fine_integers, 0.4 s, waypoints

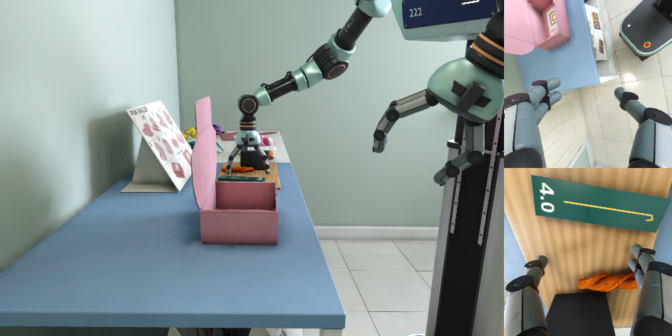R 321 -595 33, 0 0 -100, 90 -44 0, 123, tips 0 -70 146, 12 70 147, -12 70 147. L 435 232 255, 16 -51 -85, -66 59 -47, 79, tips 0 48 145, 12 -48 146, -12 -48 146. Base. Camera 866 616 373, -41 -88 -24, -91 42 0
32141,-59481,3333,26689,16543,-31,12316,0,-7006,14626,1151,7029,14681,-1152,7011,14687,43527,23216,25538,11209,-27549,8498,7900,0,4836,14516,1152,-4756,14649,-1152,-4791,14640,0,0,0

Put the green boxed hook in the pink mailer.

33794,-57697,5650,27255,15607,-53,12610,0,-9806,12926,1151,9729,13180,-1152,9711,13187,43456,23291,25551,11207,-27544,8517,7917,0,4865,14515,1152,-4790,14661,-1151,-4784,14647,-10,-5,5
